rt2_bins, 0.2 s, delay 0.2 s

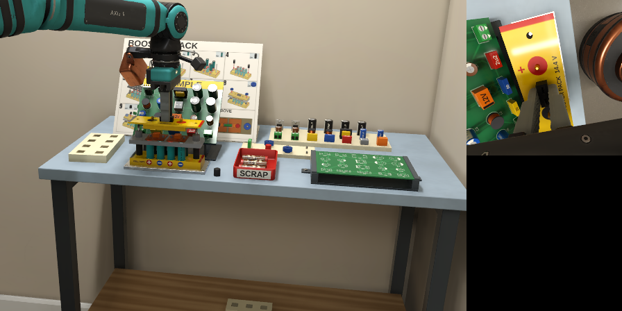R 567 -244 980, 0 0 -100, -100 2 0, 13. Camera -696 -525 1312, 94 9 -32, 10 -99 3

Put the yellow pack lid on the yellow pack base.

0 128 127 118 128 128 128 255
